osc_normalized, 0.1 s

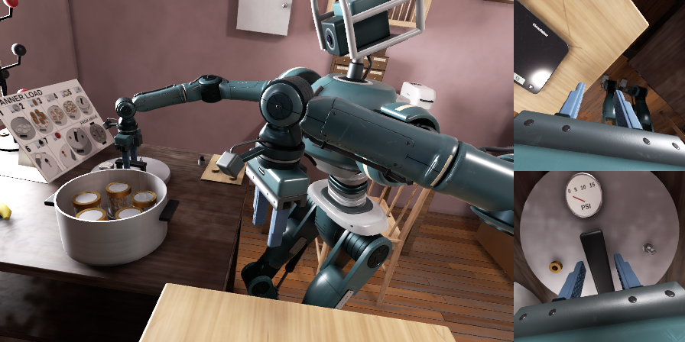R 562 -459 56, -2 1 -100, -48 -88 0, 48. L 396 298 286, 0 0 -100, 0 -100 0, 48. Base. Camera 610 651 588, -41 -80 -44, -91 40 12

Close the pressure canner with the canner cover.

[0.001, -0.001, -0.028, 0.000, 0.000, 0.000, 0.13, 0.000, 0.000, 0.000, 0.000, 0.000, 0.000, 0.13, 0.000, 0.000, 0.000]
